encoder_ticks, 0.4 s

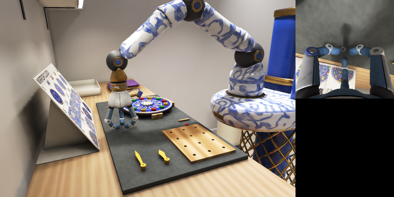R joints 1 51 -2 78 3 51 -83, 621 -25 855, 1 0 -100, 19 98 1, 22, tips 0 -20 133, 16 9 133, -16 9 133. Torso joints 532. Base. Camera 741 656 1176, -30 -91 -29, -94 33 -4
2061,2623,2021,2932,2078,2634,1100,22,0,-20,133,16,9,133,-16,9,133,532,0,0,2048

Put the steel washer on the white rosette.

2066,2641,2022,2928,2078,2619,1098,22,0,-20,132,16,9,133,-16,9,133,532,0,0,2048
